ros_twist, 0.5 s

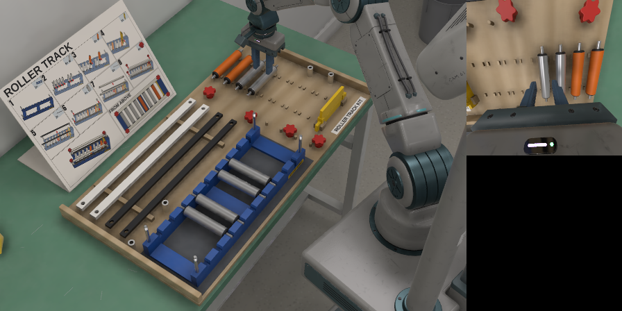R 665 -157 894, 0 0 -100, 98 20 0, 31. Base. Camera -303 790 2088, 50 -42 -76, -68 -73 -4

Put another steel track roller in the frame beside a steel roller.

twist: {linear: {x: 0.002, y: 0.000, z: -0.089}, angular: {x: 0.00, y: 0.00, z: 0.00}}
gripper: {position: 0.031}
cmd_vel: {linear: {x: 0.000, y: 0.000}, angular: {z: 0.000}}
